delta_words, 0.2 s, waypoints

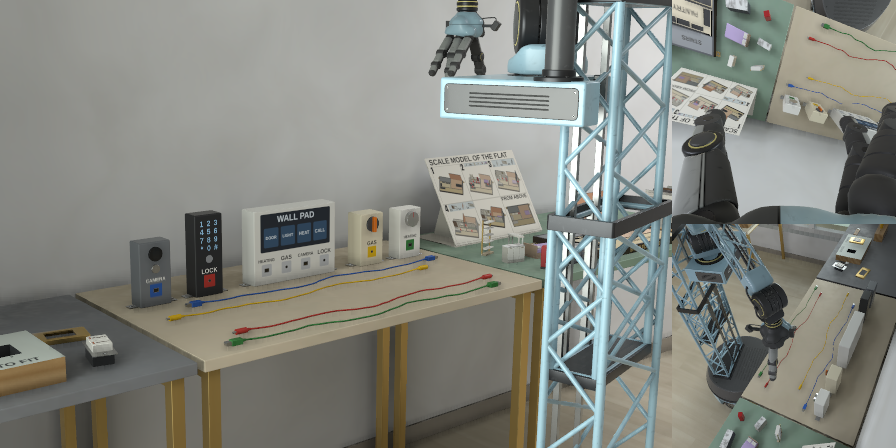R 366 97 2650, 0 100 0, -62 0 -79, 152, tips 0 -93 176, 30 124 158, 0 90 178, -30 124 158. Base. Camera 638, 0 20 98, 100 -1 0

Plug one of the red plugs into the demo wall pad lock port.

R right 1 down 3 near 2t500502500i500501499m500498500r500501499
